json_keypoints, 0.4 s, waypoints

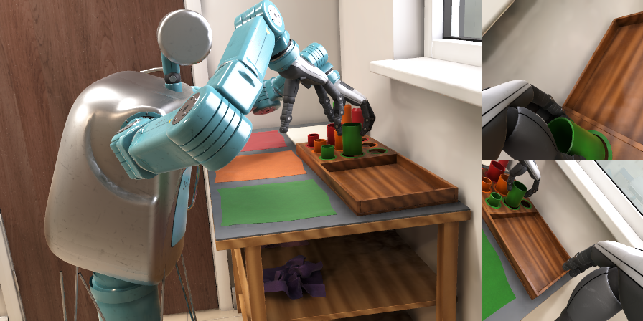R 480 -180 218, 0 0 -100, 87 50 0, 96, tips 15 -12 123, 21 106 124, 4 106 125. L 621 186 103, 0 0 -100, -97 25 0, 44, tips 15 -14 124, 21 -72 125, 4 -74 125. Base. Camera 405 -1194 442, -6 96 -28, 100 4 -9
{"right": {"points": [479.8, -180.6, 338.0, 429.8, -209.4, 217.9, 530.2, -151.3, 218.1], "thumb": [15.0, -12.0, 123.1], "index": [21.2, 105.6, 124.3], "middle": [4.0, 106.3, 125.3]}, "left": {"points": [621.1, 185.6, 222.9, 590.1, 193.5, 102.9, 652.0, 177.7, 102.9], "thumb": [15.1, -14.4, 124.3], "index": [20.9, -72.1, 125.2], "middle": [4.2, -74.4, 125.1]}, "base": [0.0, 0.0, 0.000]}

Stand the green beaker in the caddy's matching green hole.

{"right": {"points": [479.8, -180.7, 338.0, 429.8, -209.5, 217.9, 530.2, -151.5, 218.2]}, "left": {"points": [621.4, 185.5, 215.1, 597.4, 191.6, 95.1, 645.0, 179.4, 95.1], "thumb": [16.1, -33.7, 121.3], "index": [20.4, -59.5, 122.4], "middle": [4.4, -66.9, 123.1]}, "base": [0.0, 0.1, 0.000]}
